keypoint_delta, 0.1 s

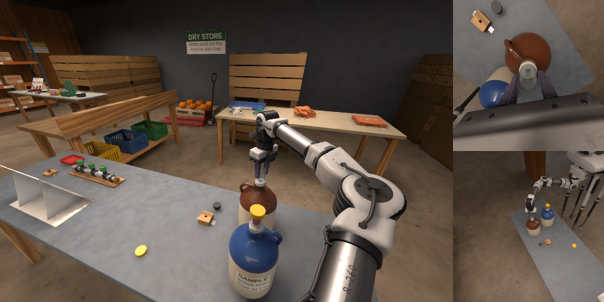R 143 412 575, 0 100 1, 78 -1 62, 39. Base. Camera 727, 0 47 88, 100 0 0

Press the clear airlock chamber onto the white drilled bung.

R500498499494501496508500508 B500500500
